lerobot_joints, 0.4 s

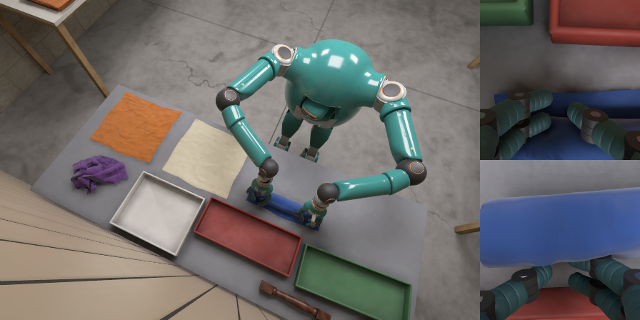R joints 112 49 -90 87 83 -69 -24, 608 -100 44, 26 0 -97, 0 100 0, 13, tips 0 -15 145, 12 14 146, -12 15 147. L joints 104 51 -79 88 -102 75 -29, 609 124 44, 25 0 -97, -2 -100 0, 13, tips 0 15 145, 12 -15 147, -12 -15 147. Torso joints 410. Base. Camera 922 -72 1116, -39 -15 -91, -40 92 2
{"right_j1.pos": 111.5, "right_j2.pos": 48.5, "right_j3.pos": -90.1, "right_j4.pos": 87.1, "right_j5.pos": 82.7, "right_j6.pos": -68.9, "right_j7.pos": -24.0, "right_grip.pos": 10, "right_thumb_x.pos": 0.0, "right_thumb_y.pos": -15.4, "right_thumb_z.pos": 145.3, "right_index_x.pos": 11.5, "right_index_y.pos": 14.1, "right_index_z.pos": 146.3, "right_middle_x.pos": -11.5, "right_middle_y.pos": 14.6, "right_middle_z.pos": 146.7, "left_j1.pos": 103.8, "left_j2.pos": 51.3, "left_j3.pos": -79.2, "left_j4.pos": 88.1, "left_j5.pos": -101.9, "left_j6.pos": 74.7, "left_j7.pos": -28.8, "left_grip.pos": 10, "left_thumb_x.pos": 0.0, "left_thumb_y.pos": 15.2, "left_thumb_z.pos": 145.3, "left_index_x.pos": 11.5, "left_index_y.pos": -14.5, "left_index_z.pos": 146.7, "left_middle_x.pos": -11.5, "left_middle_y.pos": -15.2, "left_middle_z.pos": 146.9, "t1.pos": 409.9, "forward.pos": 0.0, "left.pos": 0.0, "turn_left.pos": 0.0}

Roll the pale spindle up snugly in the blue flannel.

{"right_j1.pos": 110.6, "right_j2.pos": 47.7, "right_j3.pos": -90.2, "right_j4.pos": 85.4, "right_j5.pos": 82.3, "right_j6.pos": -68.1, "right_j7.pos": -24.8, "right_grip.pos": 11, "right_thumb_x.pos": 0.0, "right_thumb_y.pos": -15.2, "right_thumb_z.pos": 145.2, "right_index_x.pos": 11.5, "right_index_y.pos": 14.8, "right_index_z.pos": 147.0, "right_middle_x.pos": -11.5, "right_middle_y.pos": 14.6, "right_middle_z.pos": 146.4, "left_j1.pos": 103.1, "left_j2.pos": 50.4, "left_j3.pos": -79.5, "left_j4.pos": 86.3, "left_j5.pos": -102.4, "left_j6.pos": 73.8, "left_j7.pos": -29.6, "left_grip.pos": 10, "left_thumb_x.pos": 0.0, "left_thumb_y.pos": 15.5, "left_thumb_z.pos": 145.4, "left_index_x.pos": 11.5, "left_index_y.pos": -14.1, "left_index_z.pos": 145.9, "left_middle_x.pos": -11.5, "left_middle_y.pos": -14.3, "left_middle_z.pos": 146.2, "t1.pos": 409.8, "forward.pos": 0.0, "left.pos": 0.1, "turn_left.pos": 0.0}
